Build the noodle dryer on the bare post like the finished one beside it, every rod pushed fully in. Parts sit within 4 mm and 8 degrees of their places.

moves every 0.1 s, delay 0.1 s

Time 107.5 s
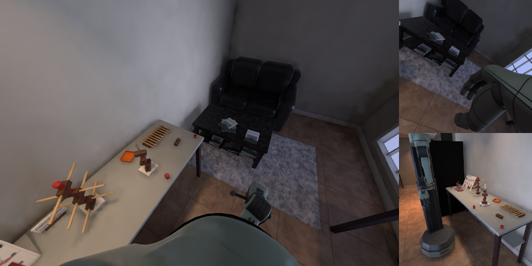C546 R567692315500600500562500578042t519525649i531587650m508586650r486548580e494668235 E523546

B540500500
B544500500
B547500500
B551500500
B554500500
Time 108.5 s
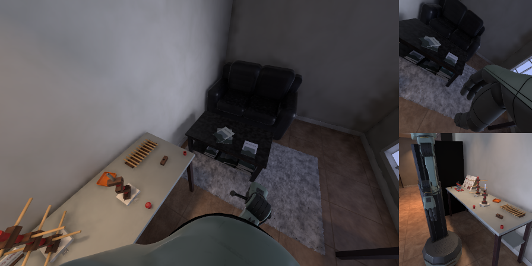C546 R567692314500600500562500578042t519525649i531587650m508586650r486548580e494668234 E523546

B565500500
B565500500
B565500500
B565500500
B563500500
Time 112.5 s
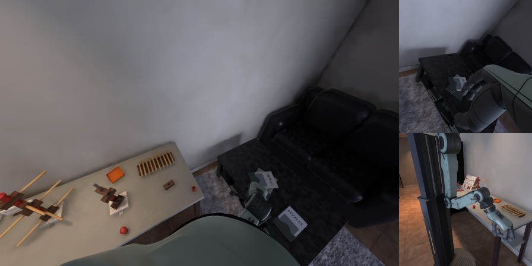C546 R566692315500600500562500578042t519525649i531587650m508586650r486548580e494668234 E523546

B500500569
B500500570
B500500569
B500500569
B500500568
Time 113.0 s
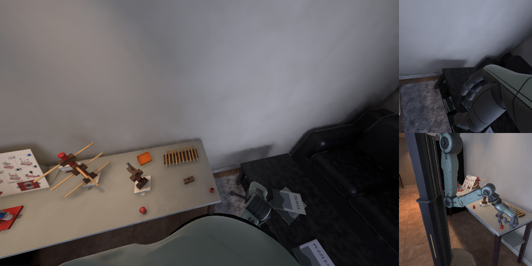C546 R566692315500600500562500578042t519525649i531587650m508586650r486548580e494668234 E523546

B500500567
B500500565
B500500563
B500500560
B500500558
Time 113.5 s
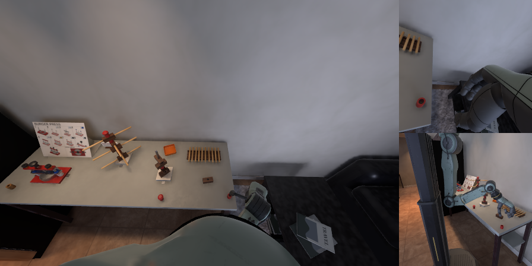C546 R566692315500600500562500578042t519525649i531587650m508586650r486548580e494668234 E523546

B500500555
B500500552
R501500500 B500500548
B501500545
B501500542
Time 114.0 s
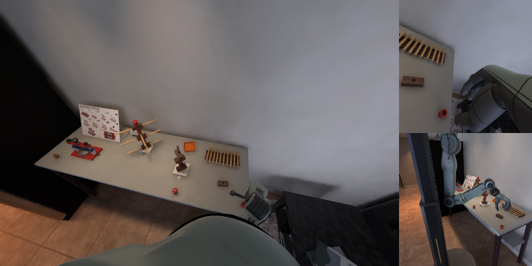C546 R567692315500600500562500578042t519525649i531587650m508586650r486548580e494668234 E523546

B501500538
B501500533
B502500528
B501500523
B500500517
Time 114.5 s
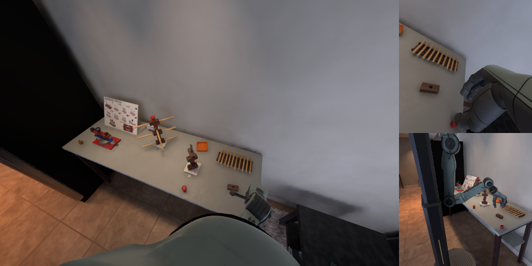C546 R567692315500600500562500578042t519525649i531587650m508586650r486548580e494668234 E523546

R501500499 B499500512
B499500506
hold
hold
R506502496501500503500i500501500m500501500 B500500500
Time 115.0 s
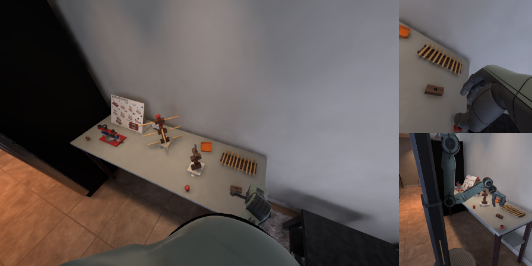C546 R567692314500600500562500578042t519525649i531587650m508586650r486548580e494668235 E523546

R513505490502501507500
R520512484503503509500
R525519479505504510500
R526523476506505510500
R527526475508506509500
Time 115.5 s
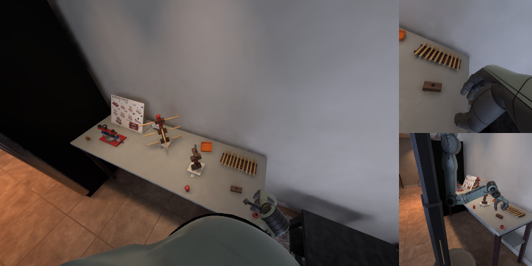C546 R575698307485599507565505576043t519525649i531587650m508587650r486548580e495669239 E523546

R526529475509506509500
R526534473511507510500
R525538473512508510500
R521537478512508507500
R514532486509507505500
